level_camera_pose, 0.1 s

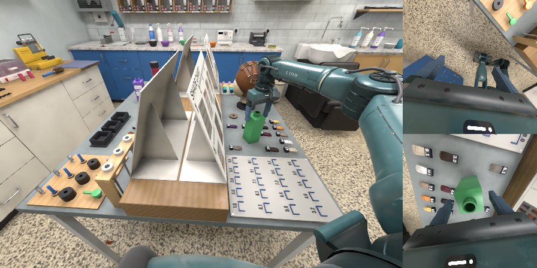R 239 352 566, 1 100 0, -93 1 -36, 84. L -433 224 78, 0 100 1, 92 0 40, 110. Base. Head -20 38. Camera 477, 0 62 78, 100 0 0
R560588391501600500407501464084 L392556269500600501592500540110 B500500500 E500500

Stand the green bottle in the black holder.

R560592391
